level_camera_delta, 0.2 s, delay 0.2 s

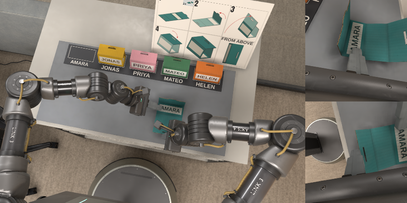R 34 1040 102, -34 94 7, 19 0 98, 0. L 8 1078 226, 76 63 -15, -20 0 -98, 0. Base. Camera 1879, -1 97 23, 100 1 0

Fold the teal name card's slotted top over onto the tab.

R513455562500500500501 L499506501500500502500 B500500500
